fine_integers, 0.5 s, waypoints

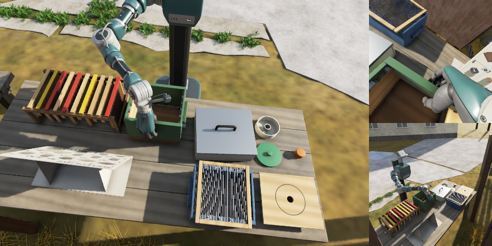R 663 -46 141, -31 15 -94, 95 4 -31, 34, tips 15 22 124, 21 71 125, 4 71 125, -12 71 121, -27 72 109. Base. Camera 1144 87 1052, -50 0 -87, -9 99 5
66301,-4602,14086,-19660,-19977,1680,3440,1464,2187,12402,2090,7137,12535,374,7117,12481,-1214,7057,12098,-2721,7179,10890,0,0,0

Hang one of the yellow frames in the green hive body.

66354,-4593,20104,-19661,-19981,1674,3393,1467,2164,12405,2088,7122,12535,377,7104,12477,-1214,7201,12206,-2739,7294,10885,11,5,0
